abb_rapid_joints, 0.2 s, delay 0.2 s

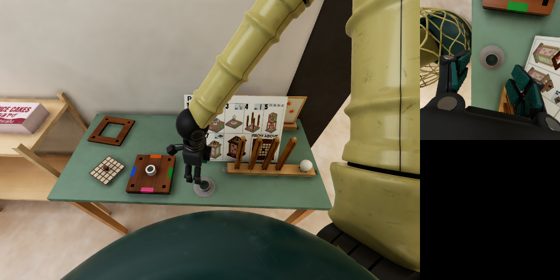R joints 133 17 37 139 -82 -37 34, 453 -59 161, -1 1 -100, 89 -46 -1, 76. Torso joints 664. Base. Head -15 52. Camera 123 -20 746, 60 -16 -78, -25 -97 0
MoveAbsJ [132.9,17.3,36.5,138.8,-82.0,-36.7,34.3], vmax, fine, tool0;
g_MoveTo 75.9;
Set_torso [663.7];
Set_base [0.0,0.0,0.0];
Set_head [-14.7,51.6];

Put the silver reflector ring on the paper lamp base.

MoveAbsJ [124.0,14.5,30.2,137.6,-101.1,-33.3,36.9], vmax, fine, tool0;
